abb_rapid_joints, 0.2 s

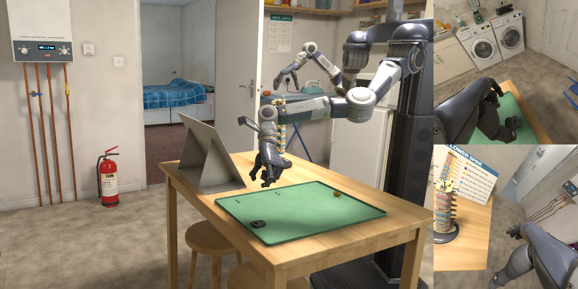R joints 101 60 -56 117 72 -95 0, 351 -421 1103, 0 0 -100, 100 0 0, 96, tips 15 -12 123, 21 106 124, 4 106 125, -13 107 122, -28 104 102. L joints 30 62 -67 35 13 -78 127, 643 464 884, 34 11 -93, 31 -95 0, 31, tips 15 -15 108, 16 -79 108, 7 -43 74, -10 -40 66, -21 -39 59. Torso joints 648. Base. Camera 822 1497 1275, -5 -97 -25, -100 5 1
T_ROB_R: MoveAbsJ [101.1,59.6,-55.7,117.4,72.4,-94.6,0.0], vmax, fine, tool0;
T_ROB_R: g_MoveTo 96.0;
T_ROB_R: Set_thumb [15.0,-12.0,123.1];
T_ROB_R: Set_index [21.1,105.6,124.2];
T_ROB_R: Set_middle [4.0,106.3,125.3];
T_ROB_R: Set_ring [-12.5,106.7,121.6];
T_ROB_R: Set_little [-28.1,104.4,102.2];
T_ROB_L: MoveAbsJ [30.1,61.8,-67.1,34.6,13.1,-78.1,126.5], vmax, fine, tool0;
T_ROB_L: g_MoveTo 30.6;
T_ROB_L: Set_thumb [15.2,-15.3,107.8];
T_ROB_L: Set_index [15.7,-78.7,108.5];
T_ROB_L: Set_middle [6.5,-43.2,74.3];
T_ROB_L: Set_ring [-9.6,-40.1,66.0];
T_ROB_L: Set_little [-21.1,-38.9,59.2];
Set_torso [648.0];
Set_base [0.0,0.0,0.0];

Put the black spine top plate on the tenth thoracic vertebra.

T_ROB_R: MoveAbsJ [101.0,59.6,-55.6,117.3,72.4,-94.7,0.0], vmax, fine, tool0;
T_ROB_L: MoveAbsJ [30.2,61.7,-66.8,34.9,12.9,-78.3,126.5], vmax, fine, tool0;
T_ROB_L: Set_thumb [15.1,-15.2,107.8];
T_ROB_L: Set_index [15.4,-79.3,108.6];
T_ROB_L: Set_middle [6.5,-43.2,74.4];
T_ROB_L: Set_ring [-9.7,-40.3,65.4];
T_ROB_L: Set_little [-20.9,-38.8,58.4];
Set_torso [622.2];
